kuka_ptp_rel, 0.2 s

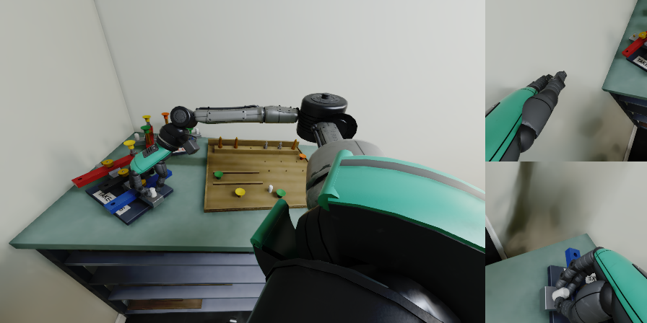R joints 119 71 -117 109 121 -50 -44, 472 -213 949, 1 4 -100, 37 93 5, 8, tips 15 36 124, 24 59 125, 6 59 125, -10 43 56, -22 42 51. L joints 120 51 -68 125 89 -105 71, 392 126 1191, 0 1 -100, -100 0 0, 29, tips 55 -104 74, 27 -143 97, 4 -154 102, -17 -142 101, -39 -121 88. Torso joints 237. Base. Head -55 31. Camera 110 -74 1305, 42 -70 -58, -81 -57 11

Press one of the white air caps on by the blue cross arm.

R: PTP_REL {A1 -0.56, A2 -0.08, A3 -0.09, A4 0.08, A5 -0.25, A6 0.58, A7 -0.10}
R: GRIP(0.0)
L: GRIP(29.5)
